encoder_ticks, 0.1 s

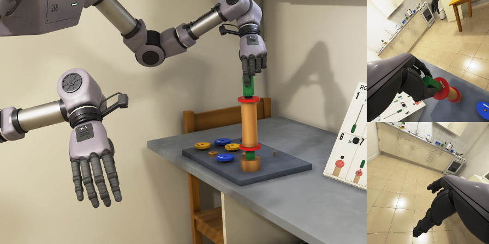R joints -27 7 129 -32 -81 81, 307 -393 229, 24 -2 -97, 28 -96 9, 96, tips 15 -12 123, 26 105 124, 5 106 125, -16 106 122, -40 102 103. L joints 22 33 98 72 -103 -61, 488 350 295, 1 0 -100, -19 98 0, 14, tips 15 -25 124, 22 -63 125, 5 -45 63, -12 -42 56, -27 -39 51. Torso joints 790. Base. Camera 702 -1441 623, -22 95 -24, 97 21 -7
1746,2126,3511,1678,1127,2970,96,15,-12,123,26,105,124,5,106,125,-16,106,122,-40,102,103,2296,2429,3163,2865,873,1356,14,15,-25,124,22,-63,125,5,-45,63,-12,-42,56,-27,-39,51,790,0,0,2048

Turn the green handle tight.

1746,2126,3511,1679,1126,2970,96,15,-12,123,26,105,124,5,106,125,-16,106,122,-40,102,103,2350,2393,3101,2861,768,1233,0,17,-38,121,21,-50,121,5,-45,63,-12,-43,56,-27,-39,51,790,0,0,2048
